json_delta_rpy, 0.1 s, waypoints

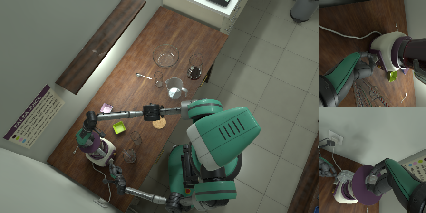R 686 -116 348, 1 0 -100, 75 66 0, 25, tips 17 22 124, 22 58 124, 4 66 124, -10 44 56, -22 42 51. L 572 -39 108, -7 -97 -23, -57 -15 81, 0, tips 33 -78 94, 29 -110 121, 5 -40 64, -10 -38 59, -22 -37 55. Base. Camera 237 266 1794, 1 -37 -93, -100 6 -4

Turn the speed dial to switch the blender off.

{"right": {"position": {"x": 3.2, "y": -4.0, "z": -19.0}, "rotation": {"roll": -0.1, "pitch": 0.9, "yaw": 0.0}, "grip": 0.11, "thumb": {"thumb_x": 2.5, "thumb_y": 38.3, "thumb_z": -14.1}, "index": {"index_x": -2.0, "index_y": -16.2, "index_z": -6.7}, "middle": {"middle_x": 0.5, "middle_y": -17.3, "middle_z": -6.5}, "ring": {"ring_x": -0.1, "ring_y": 0.2, "ring_z": -0.3}, "little": {"little_x": 0.4, "little_y": 0.0, "little_z": 0.1}}, "left": {"position": {"x": 3.0, "y": -0.7, "z": -13.2}, "rotation": {"roll": 0.4, "pitch": 0.2, "yaw": 0.1}, "thumb": {"thumb_x": -0.2, "thumb_y": 0.4, "thumb_z": 0.9}, "index": {"index_x": 0.1, "index_y": 0.0, "index_z": 0.0}, "middle": {"middle_x": 0.0, "middle_y": 0.0, "middle_z": -0.1}, "ring": {"ring_x": 0.1, "ring_y": -0.1, "ring_z": 0.3}, "little": {"little_x": 0.1, "little_y": 0.0, "little_z": -0.1}}, "base": {"forward": 0.0, "left": 0.1, "turn_left": 0.0}}
